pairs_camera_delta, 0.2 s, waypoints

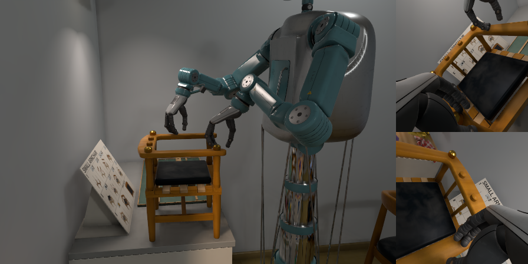R -76 -11 1334, 19 93 32, -80 34 -49, 28, tips 15 25 124, 24 68 126, 6 69 125. L 80 41 1115, 1 98 22, 99 1 -11, 30, tips 15 -25 124, 24 -68 125, 6 -72 126. Base. Camera 1387, -1 -98 -22

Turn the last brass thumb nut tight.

R: position x=+4 y=+15 z=+6 rotation rx=+1.3 ry=+0.4 rz=-1.6 grip=+10 thumb thumb_x=+0 thumb_y=+0 thumb_z=+0 index index_x=+3 index_y=+19 index_z=+1 middle middle_x=+0 middle_y=+0 middle_z=+0 | L: position x=-24 y=+3 z=-7 rotation rx=+0.0 ry=+0.1 rz=-0.2 grip=-2 thumb thumb_x=-1 thumb_y=+0 thumb_z=+0 index index_x=+0 index_y=+0 index_z=+0 middle middle_x=+0 middle_y=+6 middle_z=-1 | base forward=+0 left=+0 turn_left=+0.0
